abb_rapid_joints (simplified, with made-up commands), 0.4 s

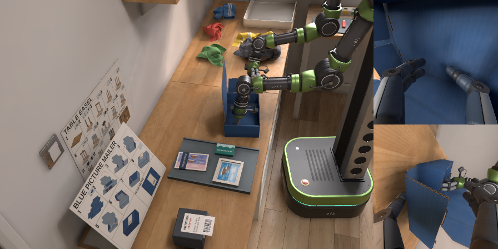R joints 2 -4 83 34 -67 -102, 471 -47 72, 16 94 -30, -22 33 92, 109, tips 0 -64 146, 12 62 147, -12 62 147. L joints -5 11 75 -15 -78 -86, 558 146 31, 11 -45 -89, 13 89 -43, 40, tips 0 29 145, 12 -28 147, -12 -28 146. Torso joints 719. Base. Camera 618 1395 1221, 10 -71 -70, -99 -5 -10
T_ROB_R: MoveAbsJ [2.0,-3.8,83.0,34.4,-66.7,-102.3], v10, fine, tool0;
T_ROB_R: g_MoveTo 109.3;
T_ROB_R: Set_thumb [0.0,-64.1,145.5];
T_ROB_R: Set_index [11.5,62.4,146.6];
T_ROB_R: Set_middle [-11.5,62.2,146.9];
T_ROB_L: MoveAbsJ [-4.8,10.9,75.2,-14.5,-77.7,-86.1], v10, fine, tool0;
T_ROB_L: g_MoveTo 39.6;
T_ROB_L: Set_thumb [0.0,28.7,145.2];
T_ROB_L: Set_index [11.5,-28.0,146.9];
T_ROB_L: Set_middle [-11.5,-27.8,146.3];
Set_torso [719.3];
Set_base [0.0,0.0,0.0];

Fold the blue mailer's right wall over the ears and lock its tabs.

T_ROB_R: MoveAbsJ [-1.6,-4.4,87.7,32.7,-68.3,-96.5], v80, fine, tool0;
T_ROB_R: g_MoveTo 109.8;
T_ROB_R: Set_thumb [0.0,-64.3,145.5];
T_ROB_R: Set_index [11.5,62.8,146.5];
T_ROB_R: Set_middle [-11.5,62.6,146.8];
T_ROB_L: MoveAbsJ [-4.4,11.1,72.9,-13.6,-75.8,-86.4], v30, fine, tool0;
T_ROB_L: g_MoveTo 66.6;
T_ROB_L: Set_thumb [0.0,55.3,146.5];
T_ROB_L: Set_index [11.5,-27.9,147.0];
T_ROB_L: Set_middle [-11.5,-27.9,146.2];
Set_torso [718.3];
